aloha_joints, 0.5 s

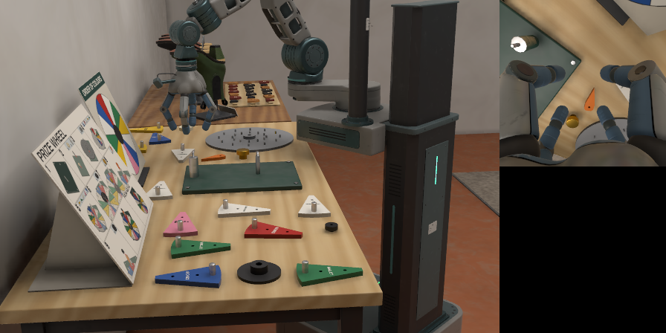R joints -34 -41 24 100 0 56 124, 303 479 132, 0 1 -100, 65 -76 0, 73, tips 0 -46 157, 46 0 157, 0 46 157, -46 0 158. Torso joints 587. Base. Camera -1088 1562 552, 69 -66 -30, -69 -72 -3
[-0.590, -0.719, 0.424, 1.739, 0.003, 0.970, 2.170, 0.45, 0.000, -0.046, 0.157, 0.046, 0.000, 0.157, 0.000, 0.046, 0.157, -0.046, 0.000, 0.158, 0.587, 0.000, 0.000, 0.000]

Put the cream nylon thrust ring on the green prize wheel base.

[-0.380, -0.637, 0.394, 1.784, 0.004, 0.958, 1.878, 0.46, 0.000, -0.047, 0.157, 0.047, 0.000, 0.157, 0.000, 0.046, 0.157, -0.046, 0.000, 0.158, 0.587, 0.000, 0.000, 0.000]
